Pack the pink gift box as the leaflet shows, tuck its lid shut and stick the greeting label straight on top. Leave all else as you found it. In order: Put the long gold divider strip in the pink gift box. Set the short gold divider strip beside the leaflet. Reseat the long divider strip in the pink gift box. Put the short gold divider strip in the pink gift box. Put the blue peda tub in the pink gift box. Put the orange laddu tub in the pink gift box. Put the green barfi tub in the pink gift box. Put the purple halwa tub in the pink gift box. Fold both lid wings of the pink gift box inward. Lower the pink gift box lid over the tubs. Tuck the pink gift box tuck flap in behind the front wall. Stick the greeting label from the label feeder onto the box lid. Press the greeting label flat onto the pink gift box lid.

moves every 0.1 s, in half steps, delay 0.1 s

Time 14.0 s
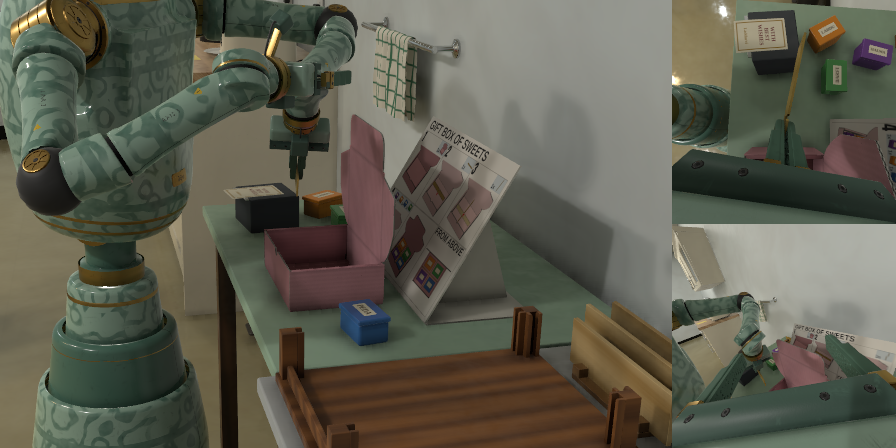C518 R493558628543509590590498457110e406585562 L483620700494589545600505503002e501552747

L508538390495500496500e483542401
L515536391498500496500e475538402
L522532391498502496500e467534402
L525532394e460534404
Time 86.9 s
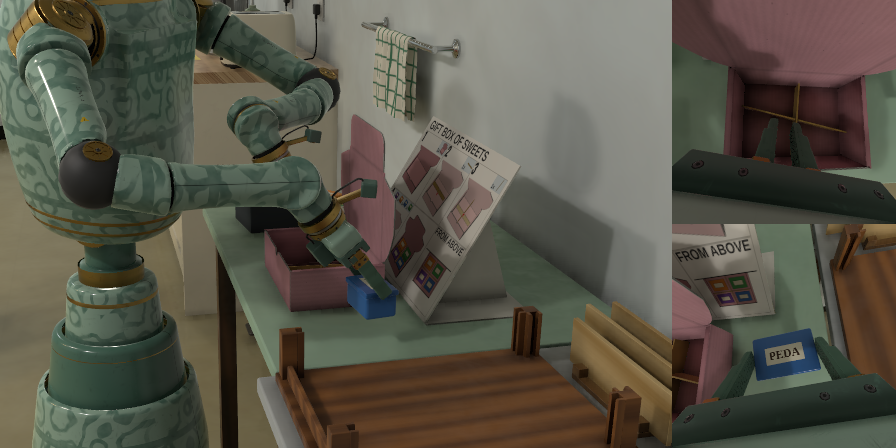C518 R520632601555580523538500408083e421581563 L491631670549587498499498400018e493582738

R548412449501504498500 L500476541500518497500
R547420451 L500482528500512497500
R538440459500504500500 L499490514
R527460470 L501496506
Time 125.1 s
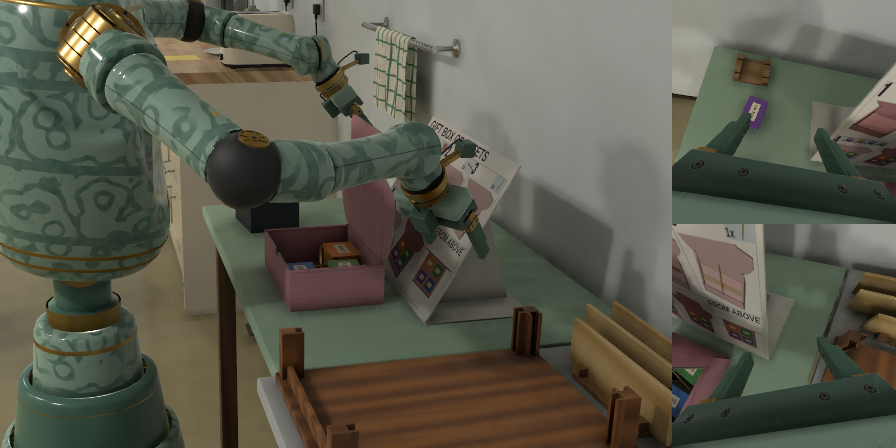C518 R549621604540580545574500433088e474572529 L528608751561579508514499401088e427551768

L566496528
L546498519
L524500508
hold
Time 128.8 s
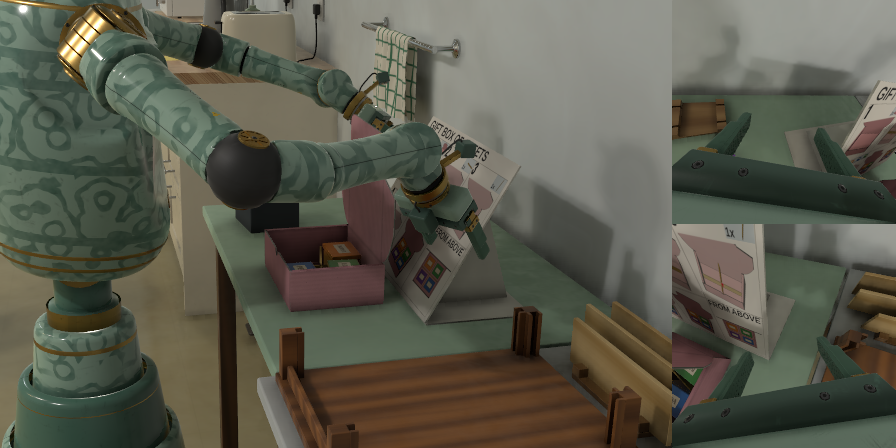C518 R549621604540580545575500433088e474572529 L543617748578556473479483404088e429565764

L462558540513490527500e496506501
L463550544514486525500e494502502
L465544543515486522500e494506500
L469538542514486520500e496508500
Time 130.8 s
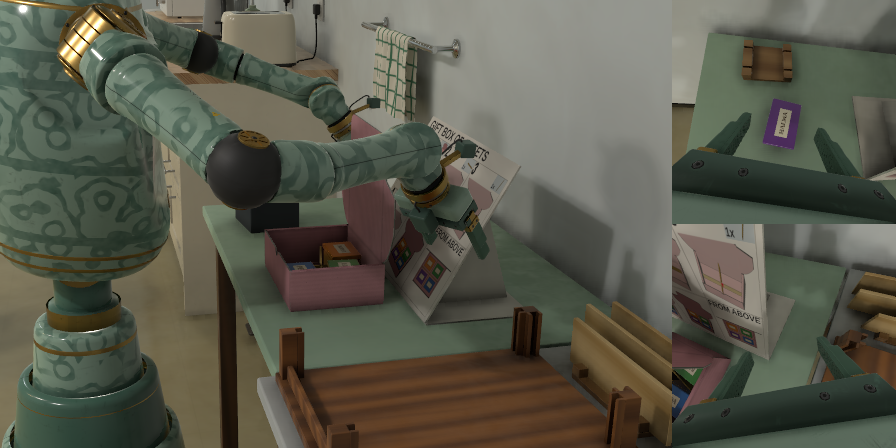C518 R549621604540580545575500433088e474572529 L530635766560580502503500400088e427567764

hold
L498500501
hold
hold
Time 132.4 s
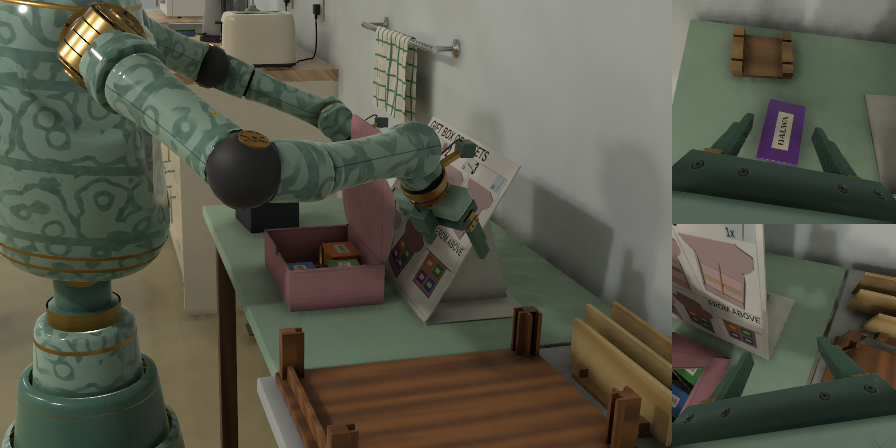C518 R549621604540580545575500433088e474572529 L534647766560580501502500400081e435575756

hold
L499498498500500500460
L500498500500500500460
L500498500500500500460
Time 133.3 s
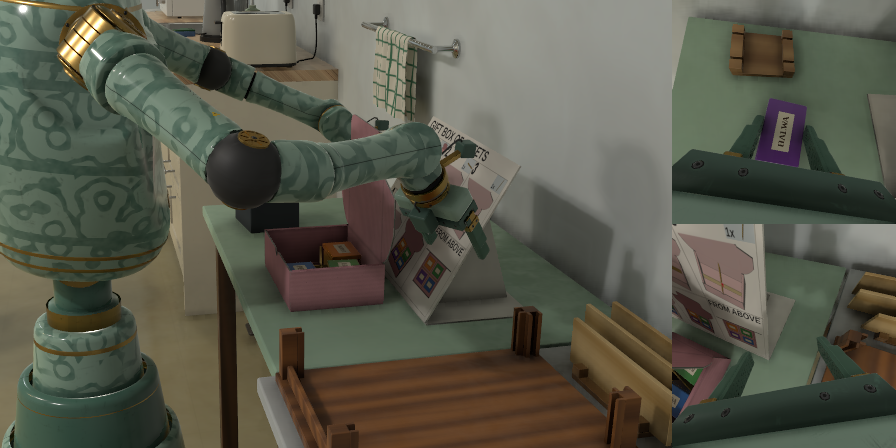C518 R549621604540580545575500433088e474572529 L534647766560580501502500400055e435575756

hold
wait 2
L497476499
L493454494500502500500
L476446477502512499500
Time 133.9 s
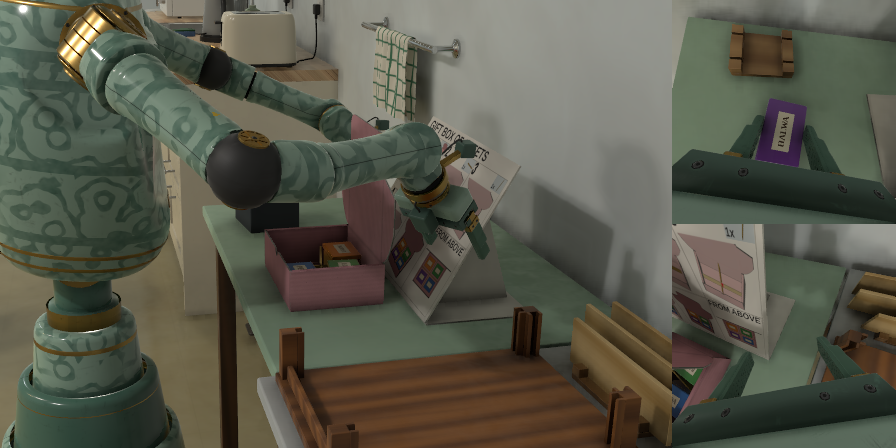C518 R549621604540580545575500433088e474572529 L534646766560580501502500400055e434574757

L454450458503522501500
L437454441503530501500
L428456429501536502500
L423458422501540502500
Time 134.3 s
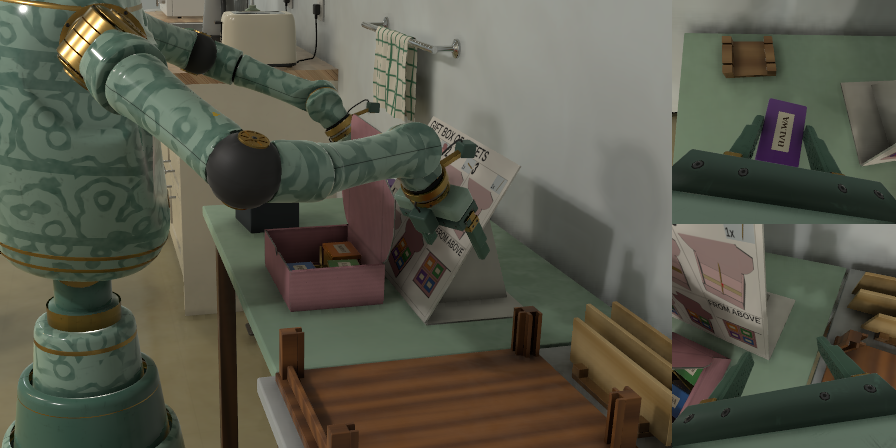C518 R549621604540580545575500433088e474572529 L525634757559580493486502401055e421565768

L424458418501540504500
L427460417500538504500
L428462414500538504500
L430464411500540506500
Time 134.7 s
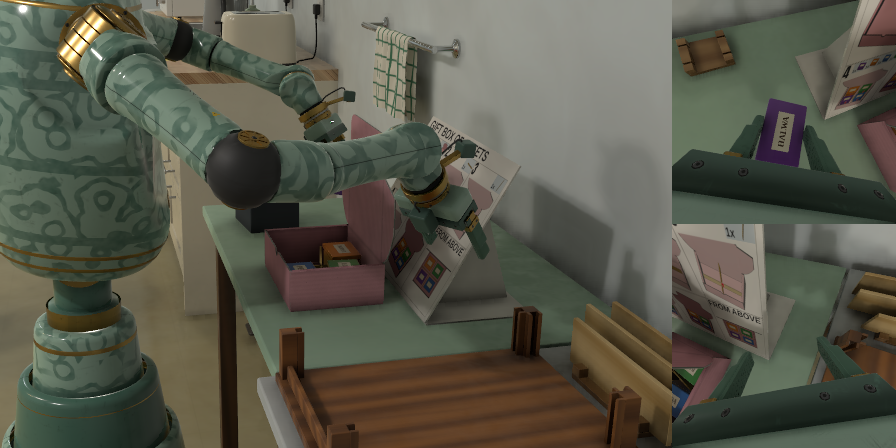C518 R549621604540580545575500433088e474572529 L511627742555581481462503407055e413561772

L432468406500540506500
L437472404498538505500
L440476399498538505500
L450482397498540505500e520494497
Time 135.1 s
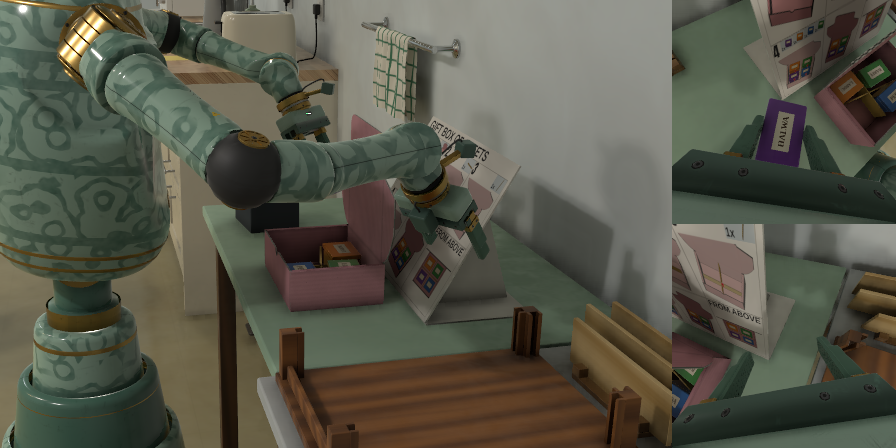C518 R549621604540580545575500433088e474572529 L496620721544583466436502423055e408557773

L459488394498540505500e539502489
L468494390495540504500e550506485
L475500390494538502500
L488506391494538500500
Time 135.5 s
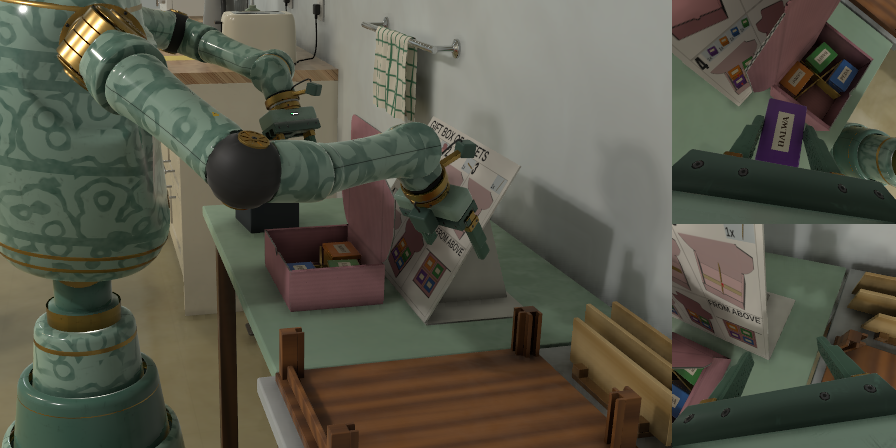C518 R549621604540580545575500433088e474572529 L487618699530584454417499444055e418558770

L500512395493538498500
L517520399494536496500
L527526408493534494500
L522536436496524495500
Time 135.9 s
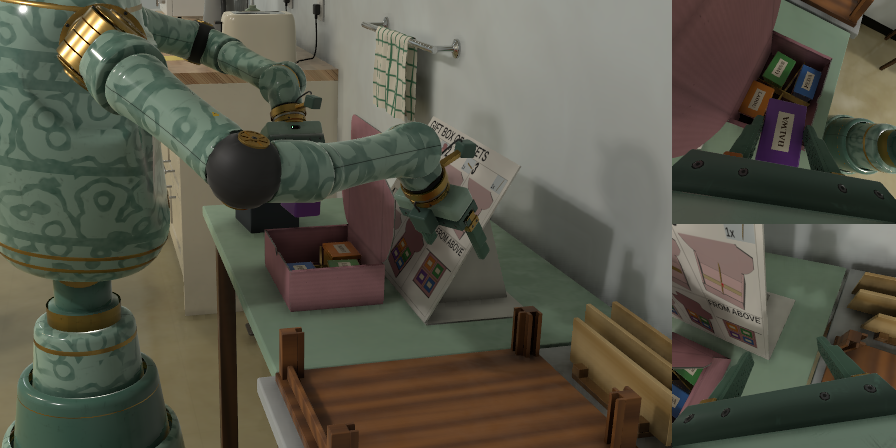C518 R549621604540580545574500433088e474572529 L489621677517582445405498468055e434565761

L514546463496514495500
L505548485
L501542497
L501524502500500500500
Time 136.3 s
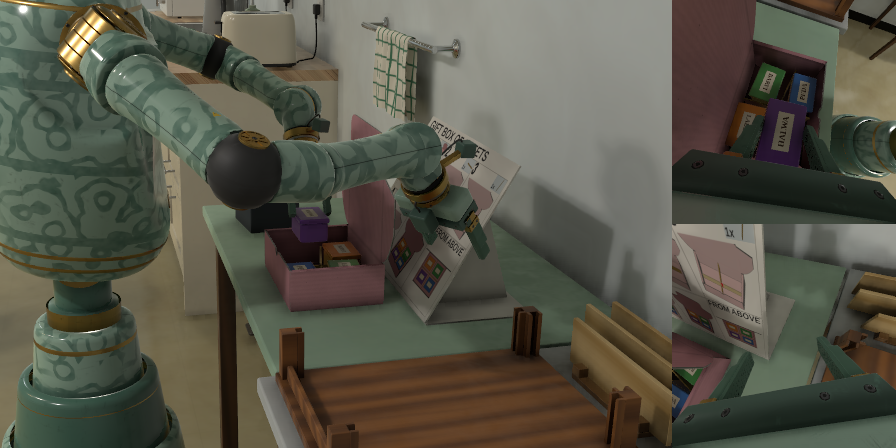C518 R549621604540580545575500433088e474572529 L491631670514580441403500477055e437571756

hold
hold
L498498501
hold
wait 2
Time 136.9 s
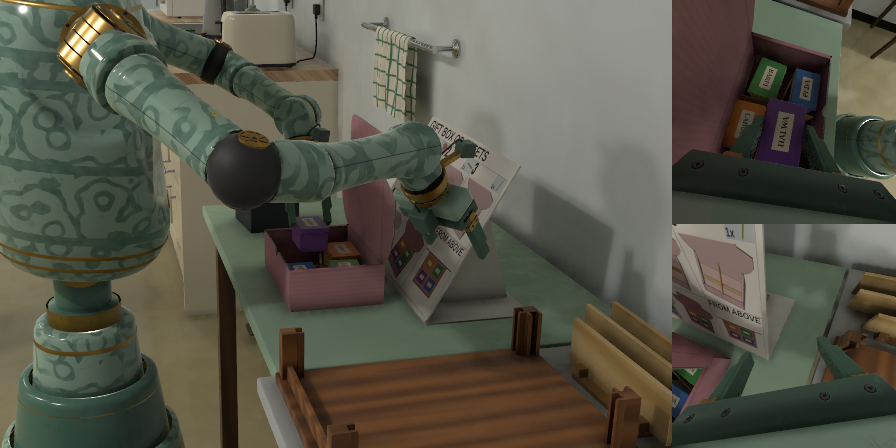C518 R549621604540580545575500433088e474572529 L491633670514580441403500477055e437571756

L485504499
L472510500500502500500
L472518500
L483524500
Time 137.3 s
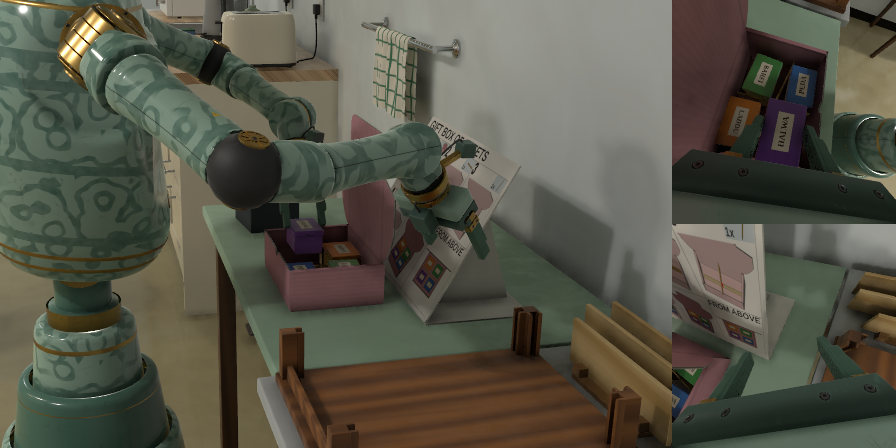C518 R549621604540580545575500433088e474572529 L488635670514580441403500477055e435572757

L494528500
L498530501
L498530501
L497526499
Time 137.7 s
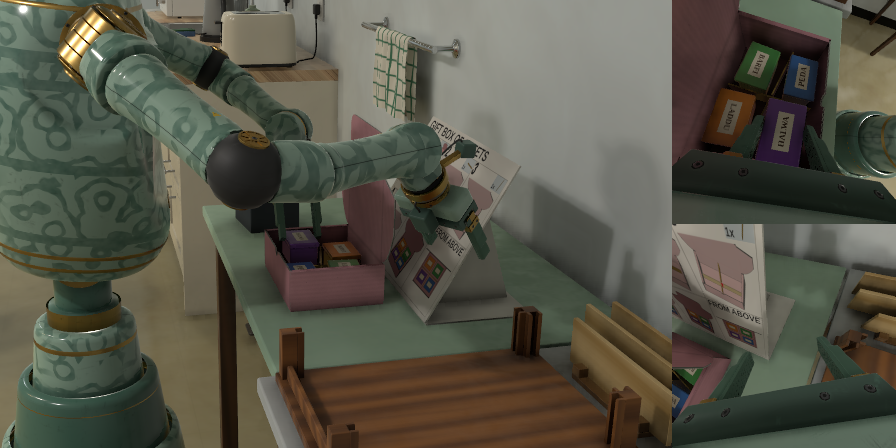C518 R549621604540580545575500433088e474572529 L487641670513580441403500478055e435575756

L498522501
L498518501
L500514500
L500512500500500500510
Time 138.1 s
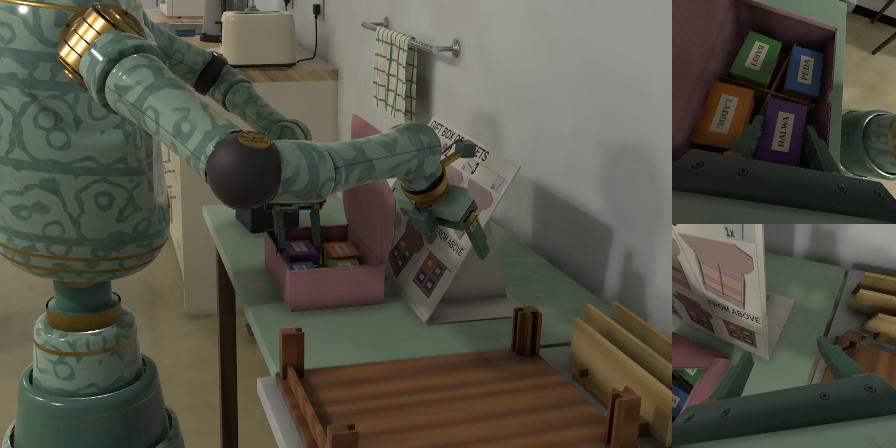C518 R549621604540580545575500433088e474572529 L487645670513580441403500478055e434577755

L500508500500500500507
L500502500
hold
hold
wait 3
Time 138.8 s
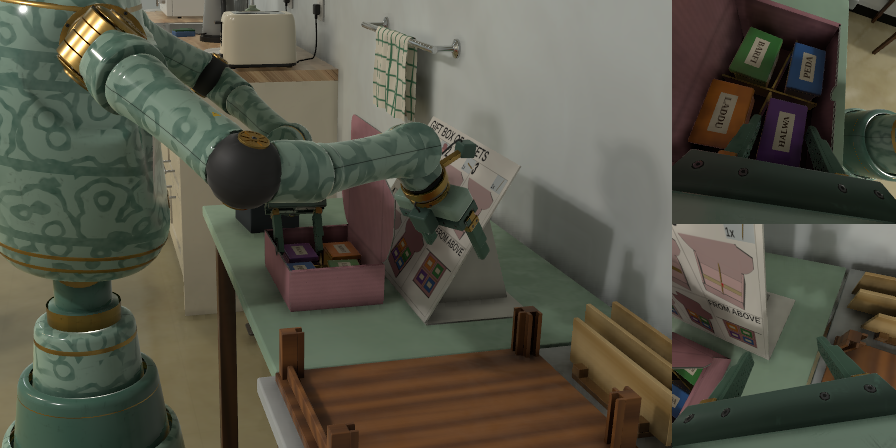C518 R549621604540580545575500433088e474572529 L487647670513580441403500478062e435578754

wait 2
Re504490499
Re509474496
Re510462494
Re513458495
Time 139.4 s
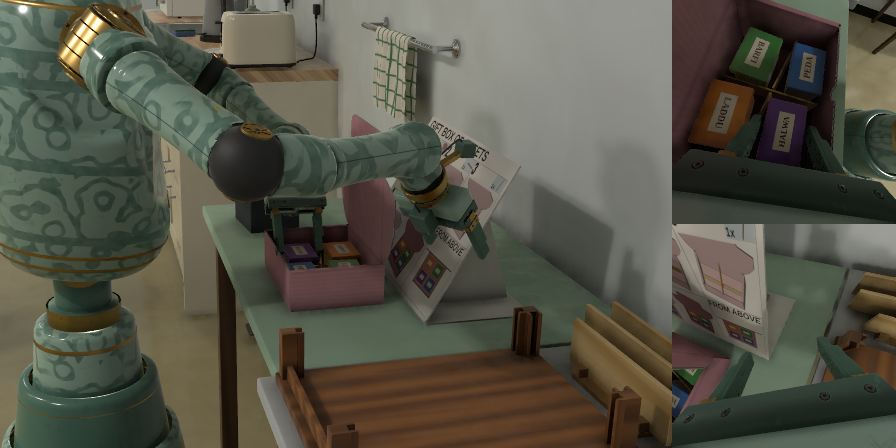C518 R549621604540580545575500433088e475568529 L487647670513580441403500478062e434578754

Re514458497
Re512460498
Re510460498
R498498501e511462502
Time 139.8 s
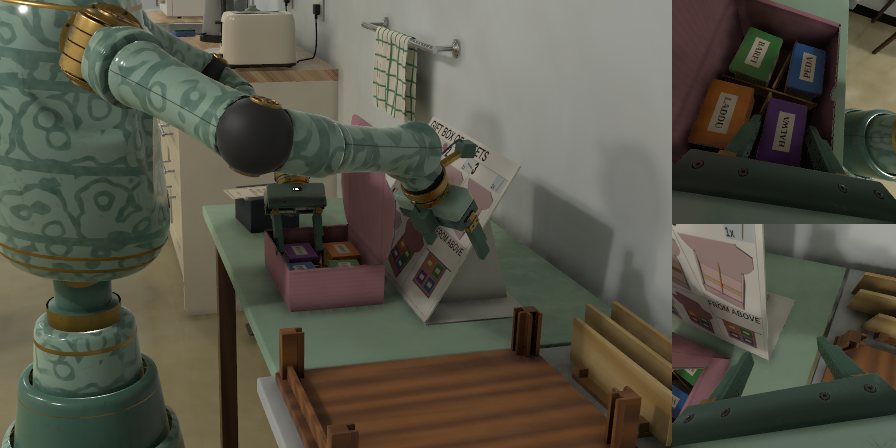C518 R549621604540580545575500433088e478559528 L487647670513580441403500478062e435578754

Re512462504
Re513460506
Re511466506
hold
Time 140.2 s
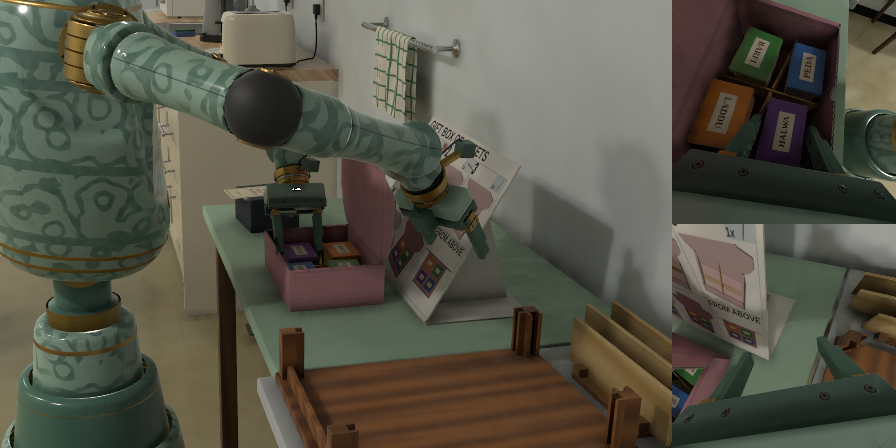C518 R549621604540580545575500433088e480551529 L487647670513580441403500478062e435578754

hold
R498498501500500500460 L500496500
R491490504500492500460 L500478500
R481482507498482501460 L500456500
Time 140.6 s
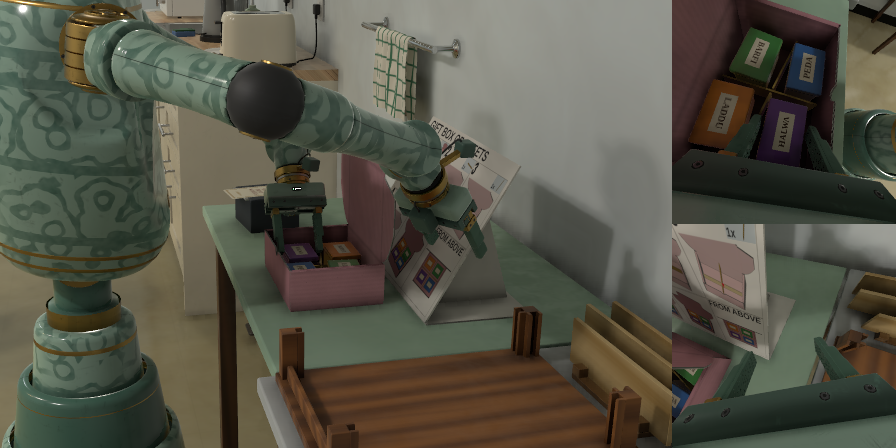C518 R548620604539580546576500435050e480551529 L487645670513580441403500478062e435577755

R472472511497474503490 L499440503
R465468515497466503500 L499434509
R463468521497462503500 L497430527497504499500
R464472524496462501500 L496426546495506498500
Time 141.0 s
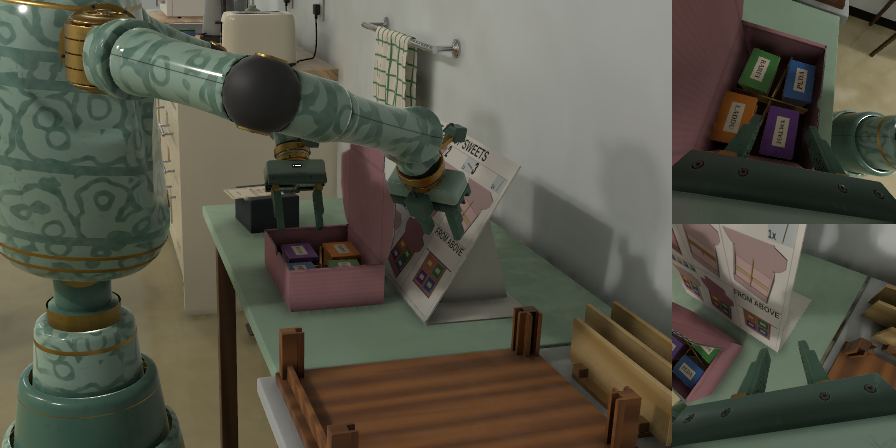C518 R542615607527582551588500453040e479548528 L487632672513580441402500478062e433570759

R466472528496462501500 L495420560494508496500
R467474530494460502500 L495418564492508497478
R468474529494460502500 L497414563490508497500
R471474530494462502500 L500410562486508497500
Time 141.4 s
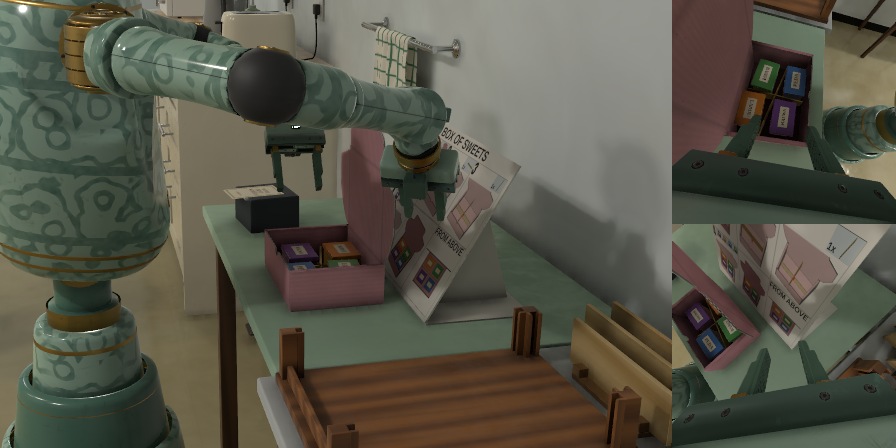C518 R535609613511584554598500480040e482546530 L486615686513576437401502483040e424561767

R470474533496462501500 L512406553479506495500
R469474536496462501500 L525404544472504494500
R471474537496462500500 L545404528469498493500e497486503
R473476536496466500500 L561408513470494494500e516490496
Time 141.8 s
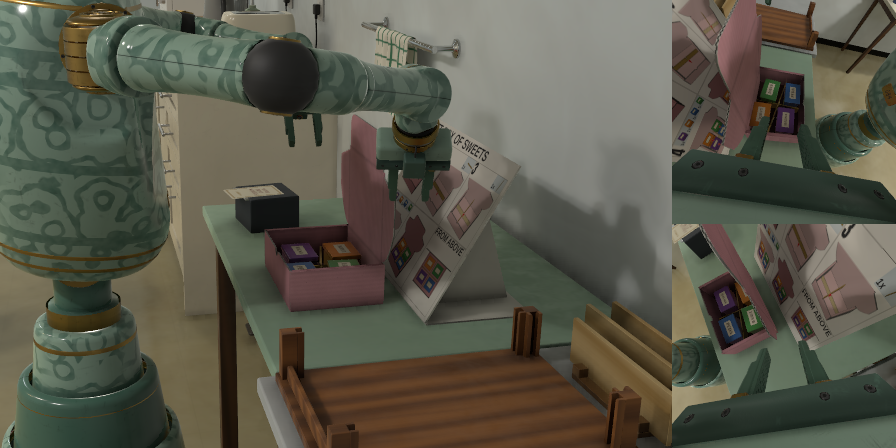C518 R529604620496585552600500507040e486544536 L491596695514564424401504485040e418557771

R479482529496474500500 L573418494473492496500e537498486
R484488521498482501500 L577430472475490497500e552502478
R491494510500490500500e507490512 L571450449485492499500e563502469
R494498502500496500500 L560468434493496503500
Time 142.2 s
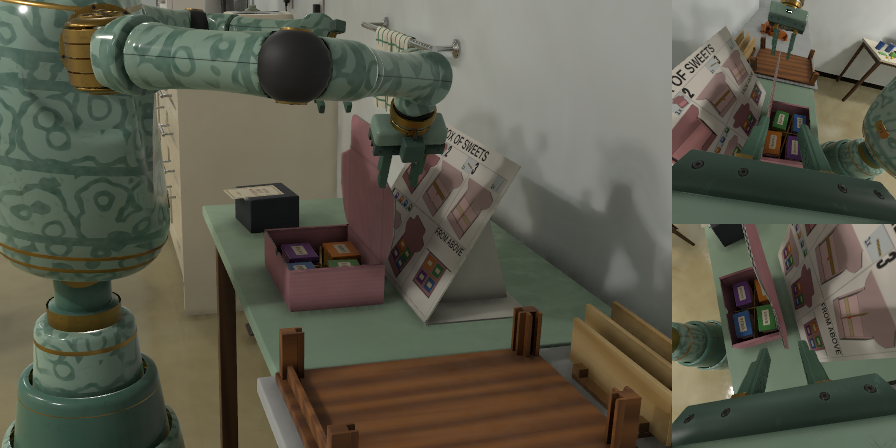C518 R526601625489586549598500521040e488542539 L504582692519551416402502479040e425556768

R497498499 L543482439497498503500
L528490455
L513496478500498500500
L503498492
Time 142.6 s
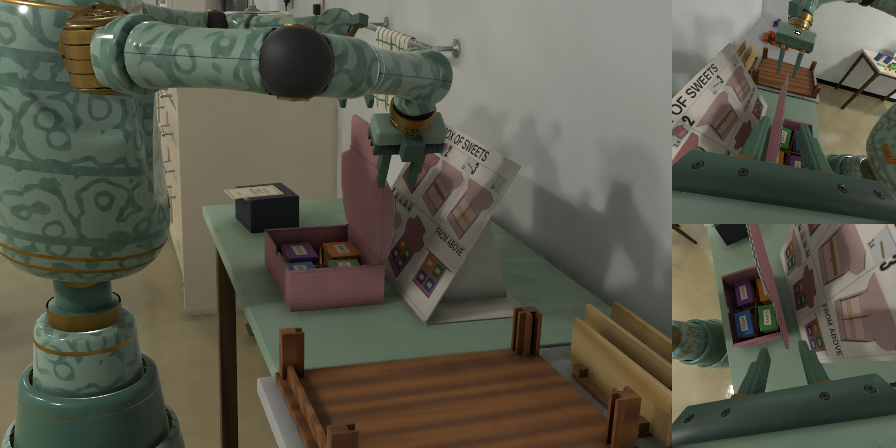C518 R525601625489586549598500522040e489541540 L513578681519550416402500478040e437556761

hold
hold
hold
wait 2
L498514494
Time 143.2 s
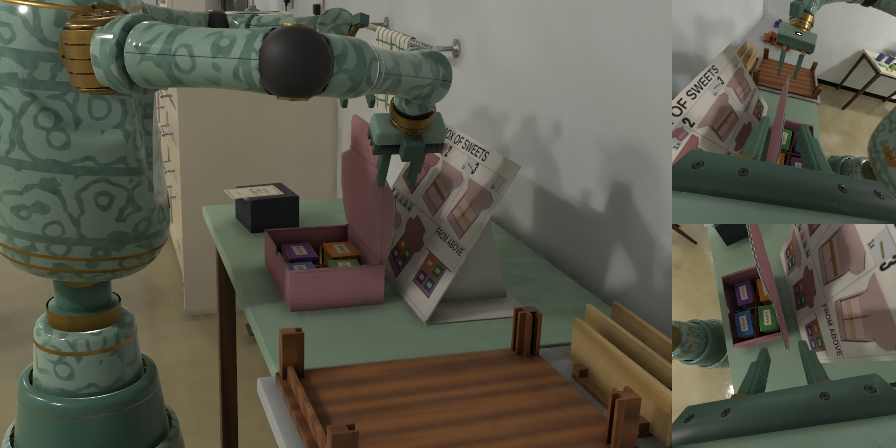C518 R525601625489586549598500522040e489541540 L513578680519550416403500478040e437556761

L498530490500498500500
L499538485
L499540485500498500500
L499536485
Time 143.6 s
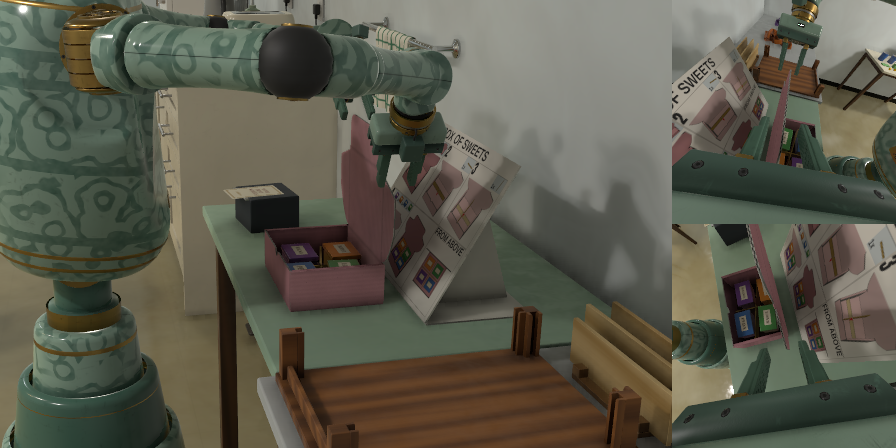C518 R525601625489586549598500522040e489541540 L513586678520550416403500477040e437560760

L498528488502498499500
L498516494
hold
hold
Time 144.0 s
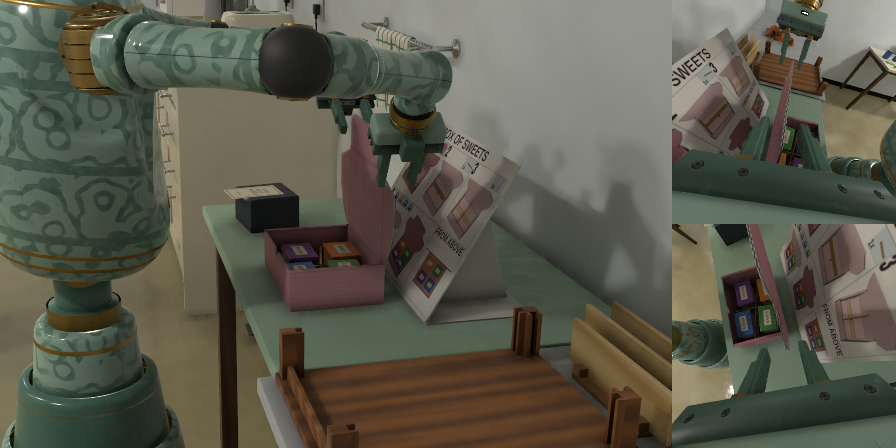C518 R525601625489586549598500522040e489541540 L512590676521551416403500476040e437562759

L500498500500500500472
hold
hold
hold
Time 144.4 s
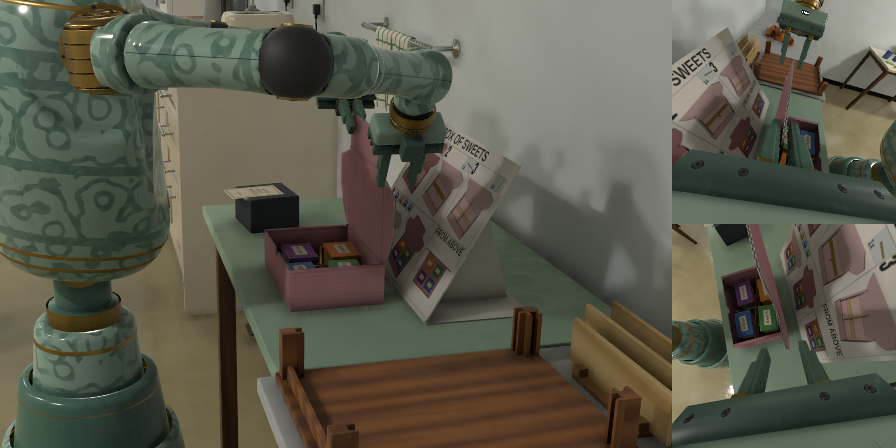C518 R525601625489586549598500522040e489541540 L513590676521551416403500476012e437562759

L497500499499500498500
L497500499501500491500
L497500499504500483500
L496500500506500476500
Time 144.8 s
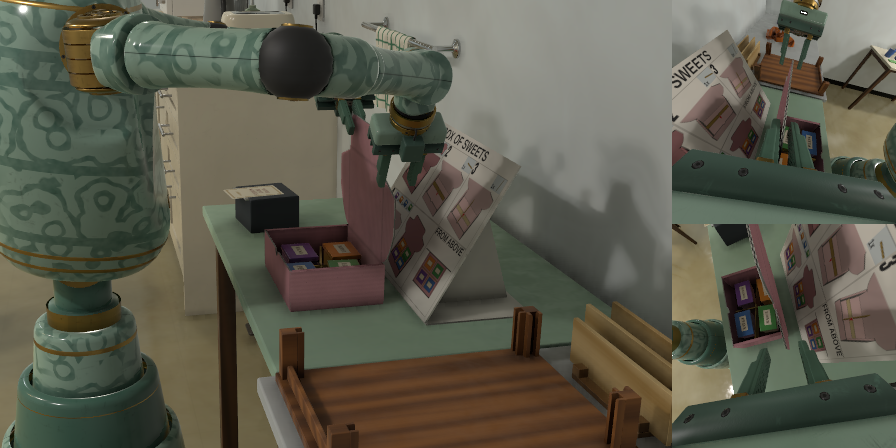C518 R525601625489586549598500522040e489541540 L512590676524550417403507476012e436562760

L496502500507500469500
L496502500508500465500
L494502500510500464500
L493500498510500464500
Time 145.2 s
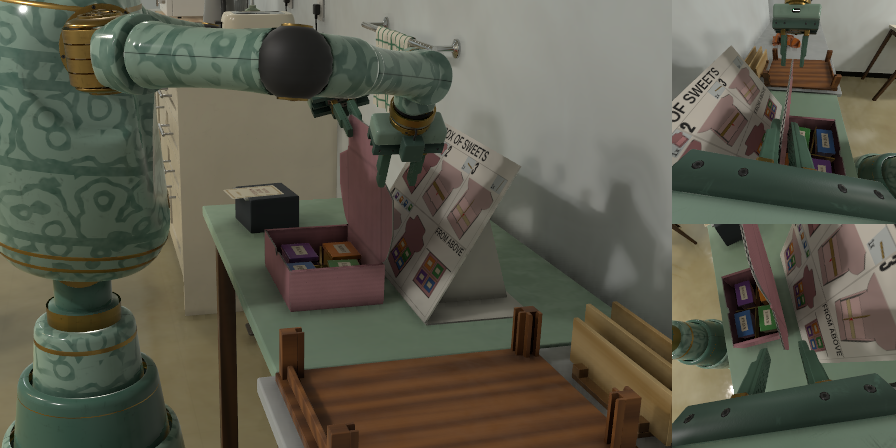C518 R525601625489586549598500522040e489541540 L512590676536548420408531477012e432564763

L493500498510500464500
L495500498510500464500
L495502498510500464500
L493504498510500464500
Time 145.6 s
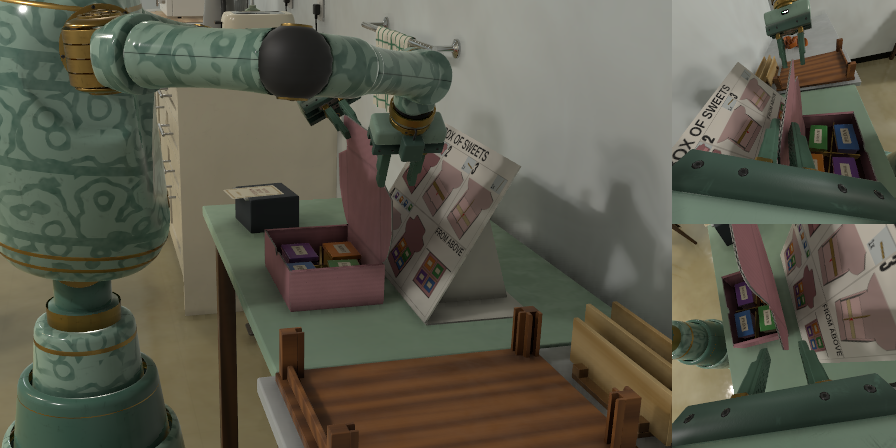C518 R525601625489586549598500522040e489541540 L510590676546543422417552480014e428564764

L490506497509500462500
L490508497510500464500e481506507
L490510497510500464500e482510505
L493512498510500464500e480518503
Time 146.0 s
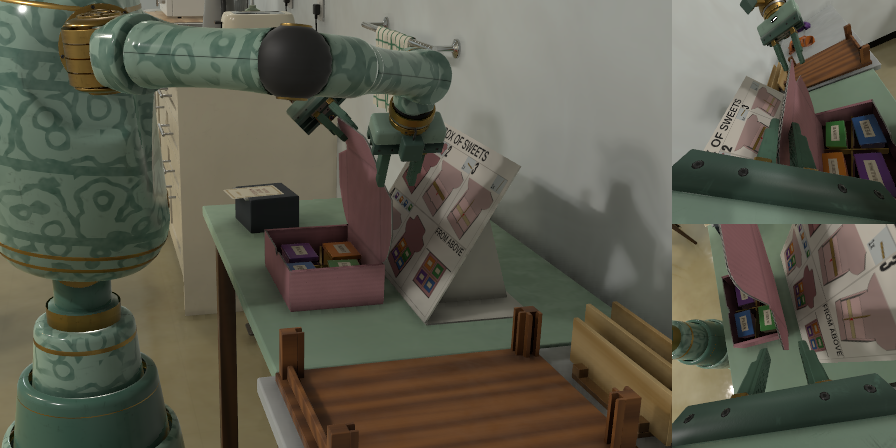C518 R525601625489586549598500522040e489541540 L508590675557533425436576485015e423566766

L491514499510500464500e478532498
L491514499510500464500e474542495
L493516498508500465500e471550492
L493516498508500465500e472550487
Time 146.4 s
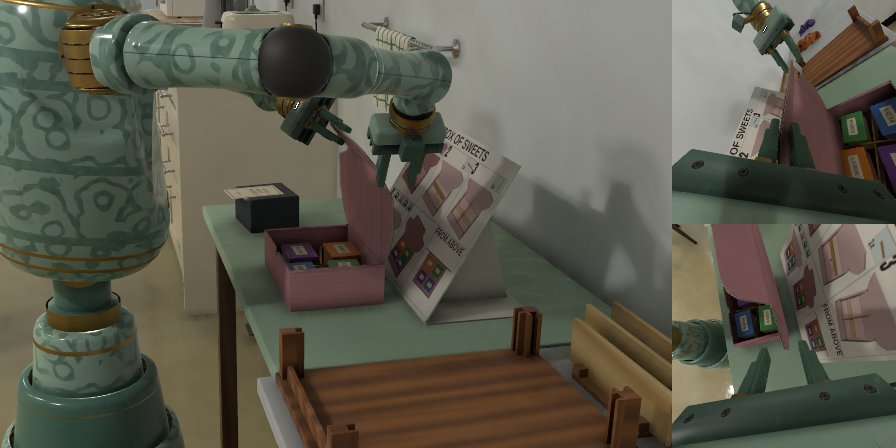C518 R525601625489586549598500522040e489541540 L506592675564521426459590490014e418574766

L493518498510498464500e471550485
L495518498510498464500e473548485
L495518498510500464500e476544483
L497518499510500464500
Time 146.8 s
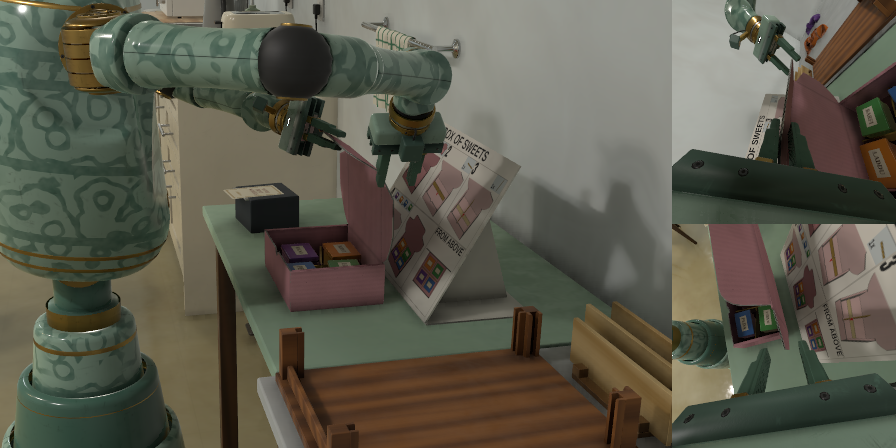C518 R525601625489586549598500522040e489541540 L504594674568508428484599496013e412583763

L497518499510500464500
L499518498508500465500
L500520500508500465506e495522487
L500520500509500469500
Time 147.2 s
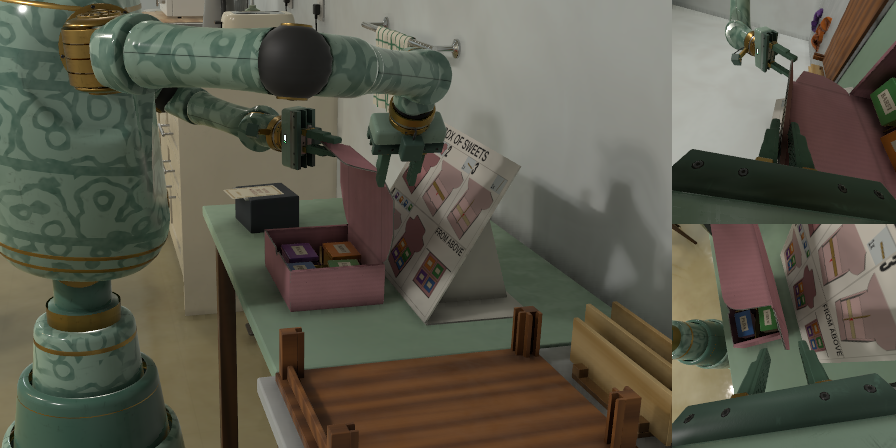C518 R525601625489586549598500522040e489541540 L503597674569494427510599502019e409589760

L502520499507498474500
L503530501504498483500
L507542502502500493510
L512546504
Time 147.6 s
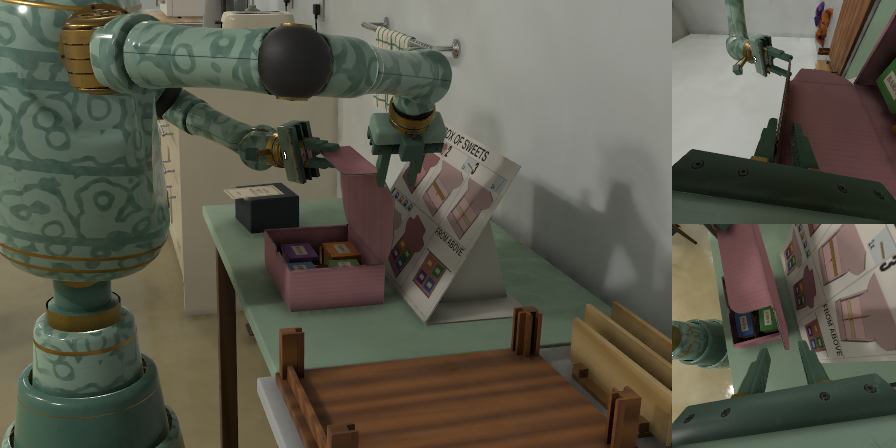C518 R525601625489586549598500522040e489541540 L503603674568487427524597505031e410592758

L515544505
L517540504
L515538505501498502500
L510526505
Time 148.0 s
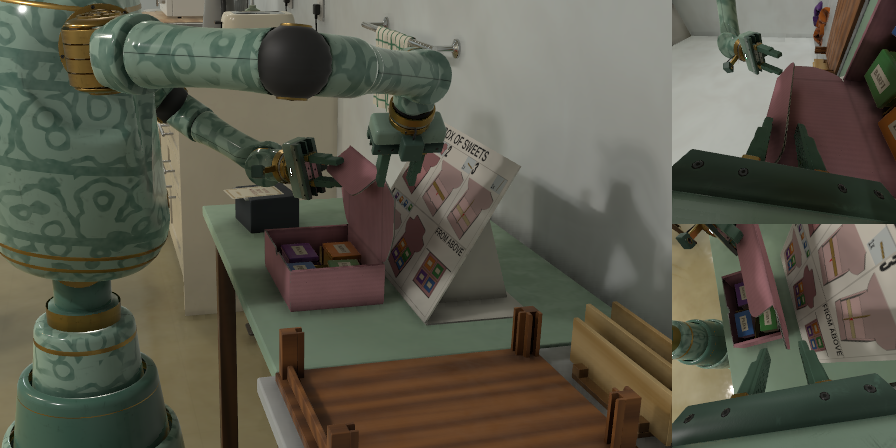C518 R525601625489586549598500522040e489541540 L506610674567486427525597505031e413593755

hold
hold
hold
L493484498
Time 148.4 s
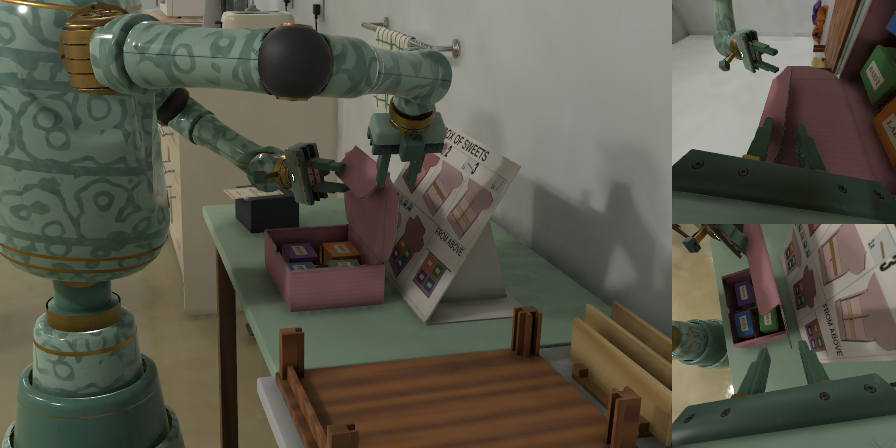C518 R525601625489586549598500522040e489541540 L506611675568487427525597505031e413594755

L483462496500500506503
L483450496498500516500
L490446497495500526506
L492452501493500531500
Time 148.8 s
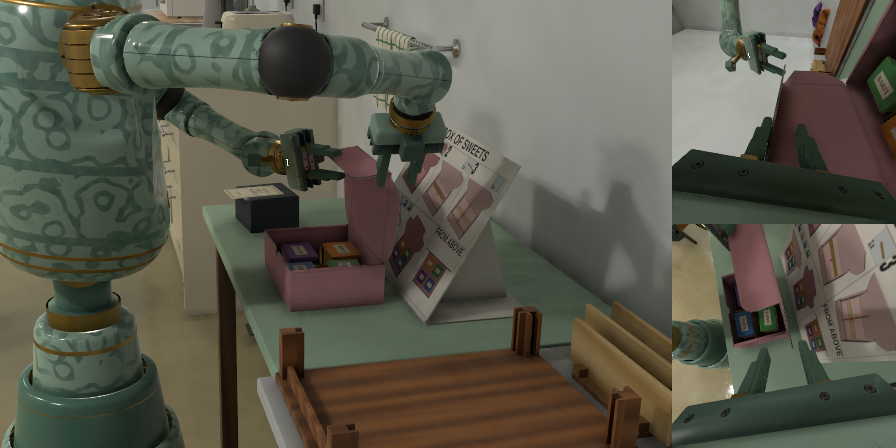C518 R525601625489586549598500522040e489541540 L504603674568491428517598504040e411591758

L490458506491500533500
L485470510490500536500
L480478514490500536500
L476486516490498536500
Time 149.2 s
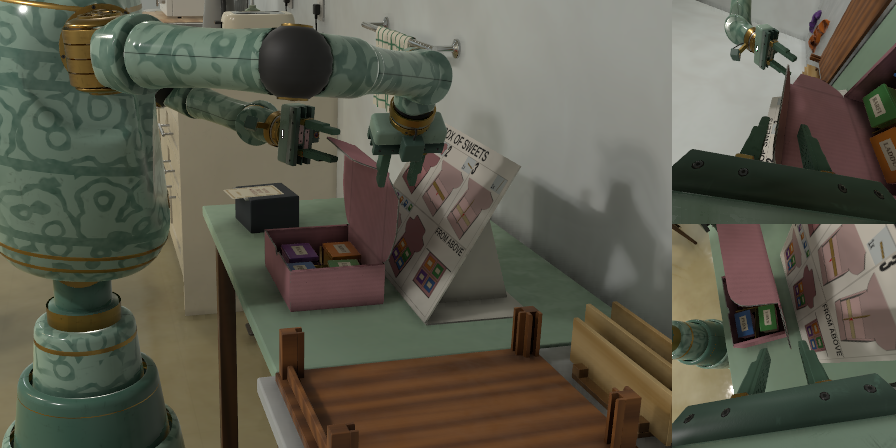C518 R525601625489586549598500522040e489541540 L501595676569505428489599497040e408583764

L476486516491498538500
L476486516492500535500
L477486518492500535500
L482488520495498536500
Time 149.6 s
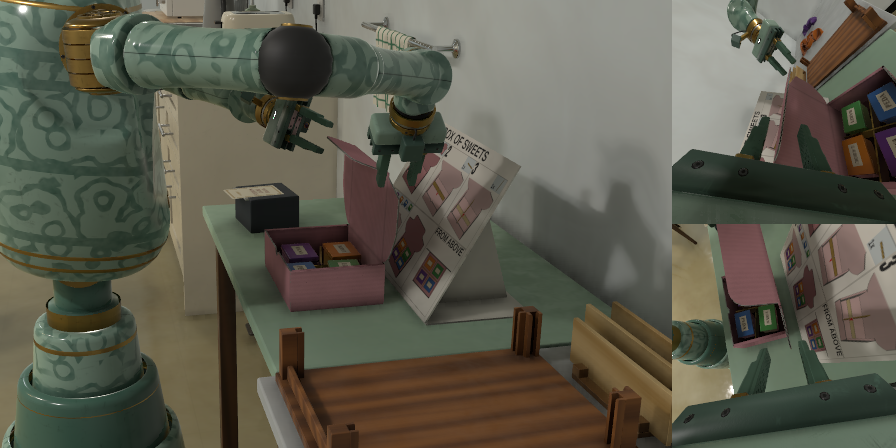C518 R525601625489586549598500522040e489541540 L496593680566519428463593491040e406574769

L487492522497496537500
L493496526501494536500e501456515
L496498529503492535500e502460512
L500500532505492536500
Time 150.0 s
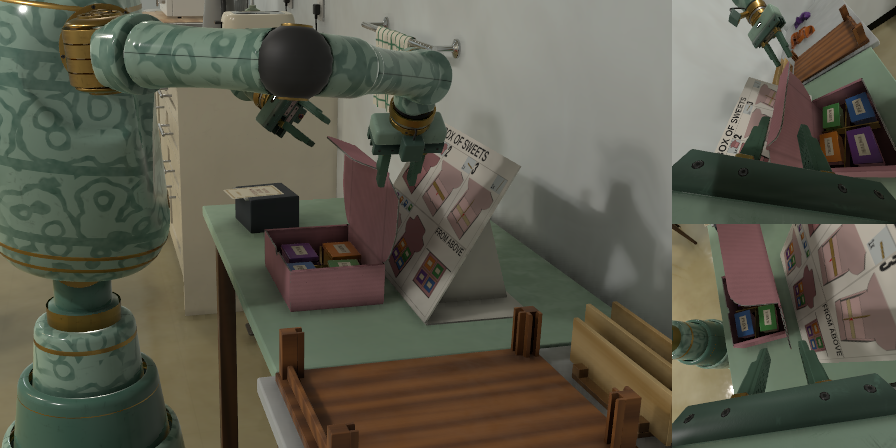C518 R525601625489586549598500522040e489541540 L494592685562536430441580488040e406565772

L500502532507492536500
L500500532507492536500
L500500532507492534500
L503502531507492536500
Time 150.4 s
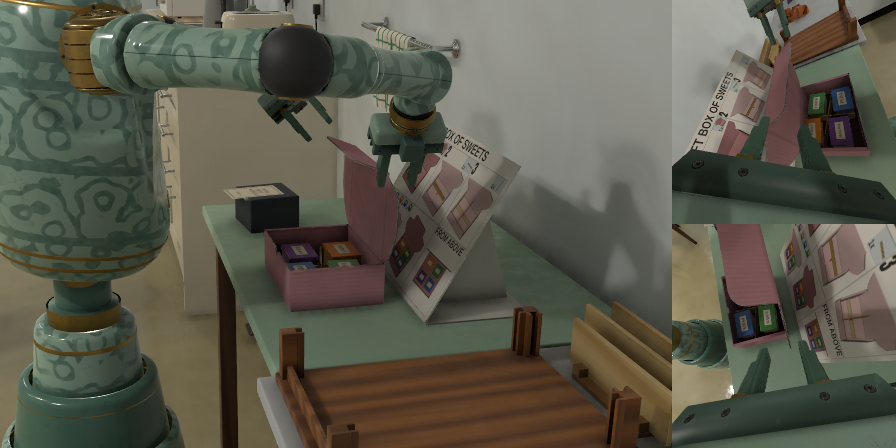C518 R525601625489586549598500522040e489541540 L495592692554555436423562488040e407560773

L506506528505492536500
L513508523505490536500
L517512521507490536500
L522514519507492536500
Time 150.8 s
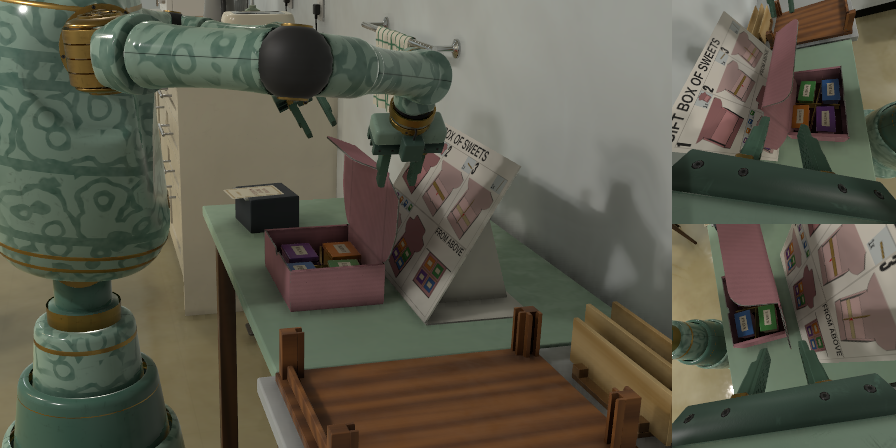C518 R525601625489586549598500522040e489541540 L497594698541570442410540485040e414558772

L524516517507492536500
L525516516507492536500
L525516516507492534500
L525516514507492534500
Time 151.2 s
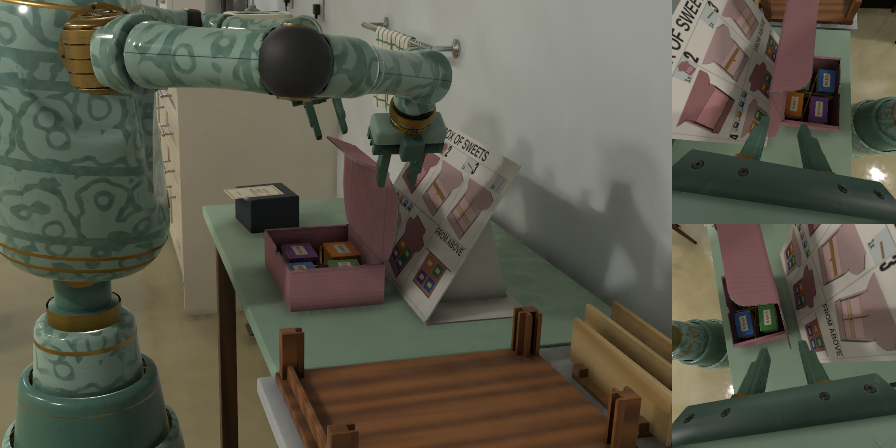C518 R525601625489586549598500522040e489541540 L502598701527580447404520481040e423557769

L522514513506492532500
L517510511505494524500
L511506506504496516500
L505502502504496509500
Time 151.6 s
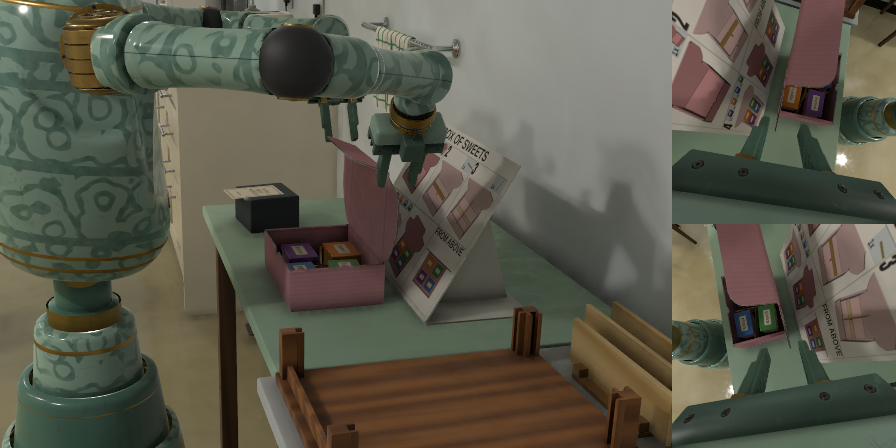C518 R525601625489586549598500522040e489541540 L506601703511586451403499477040e434554763

L503500501501498504500
hold
hold
hold
hold
